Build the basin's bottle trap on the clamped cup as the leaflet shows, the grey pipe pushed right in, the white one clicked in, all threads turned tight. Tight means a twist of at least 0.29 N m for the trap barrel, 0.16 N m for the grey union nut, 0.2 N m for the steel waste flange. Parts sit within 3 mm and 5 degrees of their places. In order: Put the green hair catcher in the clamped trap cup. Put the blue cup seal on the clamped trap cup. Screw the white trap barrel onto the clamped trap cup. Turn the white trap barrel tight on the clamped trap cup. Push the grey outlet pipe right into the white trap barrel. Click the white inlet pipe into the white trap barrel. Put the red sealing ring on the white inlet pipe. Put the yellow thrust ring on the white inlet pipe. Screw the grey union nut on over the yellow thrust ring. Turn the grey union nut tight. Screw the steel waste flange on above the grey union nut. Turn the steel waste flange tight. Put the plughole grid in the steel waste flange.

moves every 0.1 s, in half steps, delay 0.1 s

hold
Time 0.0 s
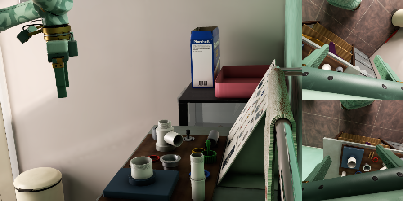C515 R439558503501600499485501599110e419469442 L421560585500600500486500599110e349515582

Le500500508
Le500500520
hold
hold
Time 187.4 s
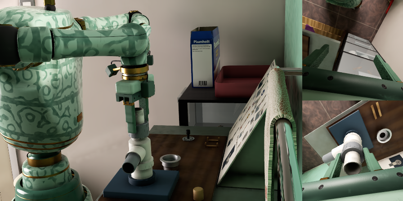C515 R484584498500600500549500587050e415524475 L484593647500600500514500599110e477533720

R498498500500538500490
R498500500500568500500
R498500500500594500500
R498500500500606500500e498502500
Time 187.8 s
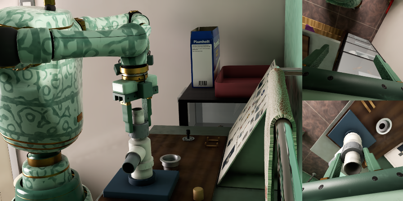C515 R484584498500600501584500555050e415526474 L484593647500600500514500599110e477533720

R498500500500610500500
R498500500498612502500
R498500500500614502500
R498500500500614502500
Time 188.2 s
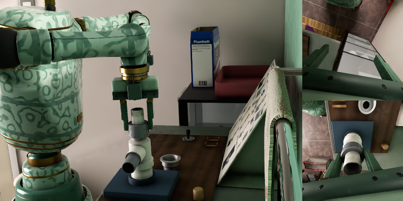C515 R484584498500600501599500486050e415526474 L484593647500600500514500599110e477533720

R498500500498612502500
R498500500500614502500e502500498
R498500500500614502500
R498500500500614502500
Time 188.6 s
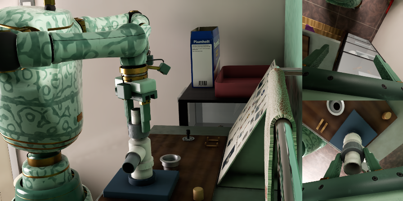C515 R484584498501600500556500417050e414528474 L484593647500600500514500599110e477533720

R498500500500614502500
R498500500500614502500
R498500500502614502500
R498500500502612502500e502500500
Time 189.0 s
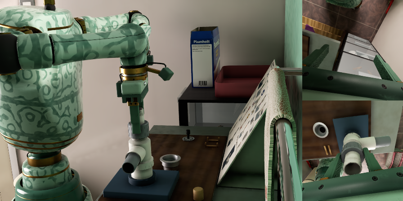C515 R484584498501600500476500403050e415529474 L484593647500600500514500599110e477533720

R498500500502612502500
R498500500502612502500
R498500500502614502500
R498500500502612500500
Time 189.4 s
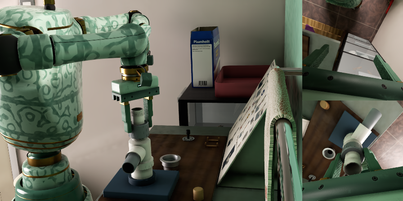C515 R484584498500600499407500462050e415530474 L484593648500600500514500599110e477533720

R498498500502614500500
R498498500502614500500e498500498
R498498500502614500500
R498498500502612500500
